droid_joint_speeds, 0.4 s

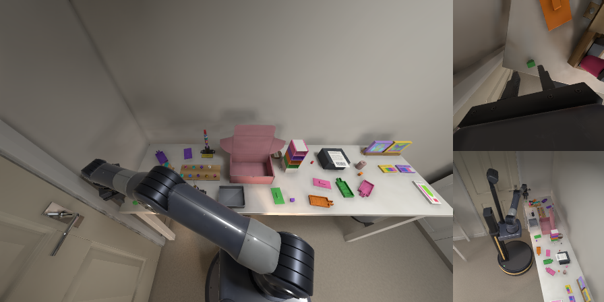R joints -67 75 28 0 76 34, 321 615 77, 0 1 -100, 54 -84 0, 40. Torso joints 529. Base. Head 0 49. Camera 19 156 751, 66 0 -75, 0 -100 0

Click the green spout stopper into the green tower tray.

[0.01, 0.03, 0.08, 0.00, -0.11, -0.17, 0.64, 0.000, 0.000, 0.000, 0.000, 0.00, 0.00]
